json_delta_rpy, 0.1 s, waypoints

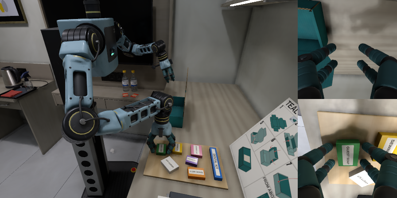R 340 -267 875, -1 -11 -99, 99 -11 0, 52, tips 18 -34 131, 19 34 131, -19 33 131, -19 -33 131. L 426 231 1011, 37 -5 -93, 14 99 0, 40, tips 19 28 131, 19 -28 131, -19 -28 131, -19 28 131. Base. Camera 311 -790 1389, -3 89 -46, 100 2 -2

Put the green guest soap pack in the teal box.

{"right": {"position": {"x": 0.3, "y": 0.5, "z": -0.4}, "rotation": {"roll": 0.1, "pitch": -0.2, "yaw": -0.8}, "grip": 0.37, "thumb": {"thumb_x": 0.0, "thumb_y": 5.0, "thumb_z": 0.0}, "index": {"index_x": 0.0, "index_y": -5.0, "index_z": 0.0}, "middle": {"middle_x": 0.0, "middle_y": -5.0, "middle_z": 0.0}, "ring": {"ring_x": 0.0, "ring_y": 5.0, "ring_z": 0.0}}, "left": {"position": {"x": 0.1, "y": 0.0, "z": 0.0}, "rotation": {"roll": -0.1, "pitch": 0.0, "yaw": 0.0}, "grip": 0.35, "thumb": {"thumb_x": 0.0, "thumb_y": -0.3, "thumb_z": -1.1}, "index": {"index_x": 0.0, "index_y": 0.5, "index_z": -0.1}, "middle": {"middle_x": 0.0, "middle_y": 0.1, "middle_z": 0.1}, "ring": {"ring_x": 0.0, "ring_y": -0.3, "ring_z": 0.1}}, "base": {"forward": -0.5, "left": 0.1, "turn_left": 0.0}}
